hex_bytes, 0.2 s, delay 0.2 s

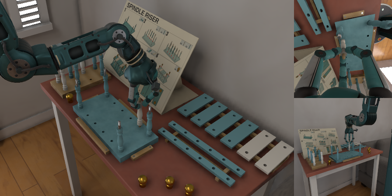R -13 635 783, -1 100 -1, -100 -1 4, 13, tips 0 -13 152, 13 8 152, -14 8 152. Base. Camera 763, 1 62 78, 100 -1 0

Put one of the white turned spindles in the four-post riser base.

802803836800800800FFF800800800800800800800800800800800800
